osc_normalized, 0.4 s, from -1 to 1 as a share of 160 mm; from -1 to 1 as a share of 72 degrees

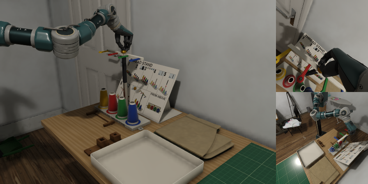R 636 -479 1146, 3 0 -100, 95 -31 3, 0, tips 25 51 116, 20 56 123, 7 58 124, -10 43 56, -22 42 51. Base. Camera -476 -1094 1384, 84 41 -35, 43 -90 -2

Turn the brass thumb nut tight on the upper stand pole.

[-0.017, -0.003, 0.007, -0.002, -0.002, 0.062, 1.00, -0.050, -0.243, 0.156, 0.020, 0.158, 0.068, 0.011, 0.149, 0.085, 0.001, -0.013, 0.035, 0.001, -0.010, 0.032, 0.001, -0.001, -0.001]
